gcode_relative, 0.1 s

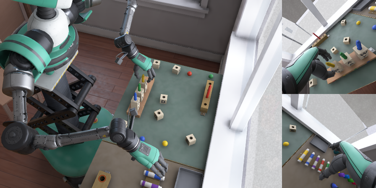R 602 -358 192, 0 -1 -100, 100 0 0, 96, tips 15 -12 123, 21 106 124, 4 106 125, -13 107 122, -28 104 102. L 436 103 116, 1 1 -100, -100 3 -1, 41, tips 15 -19 125, 24 -75 125, 7 -75 126, -10 -41 64, -21 -39 59. Base. Camera 708 -805 1157, -19 60 -78, 95 31 1

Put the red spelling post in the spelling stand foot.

T2 G91 G1 X0.5 Y-0.1 Z12.8 A0.0 B0.0 C0.0 S30.0
T2 M100 (little) -0.2 0.6 1.5
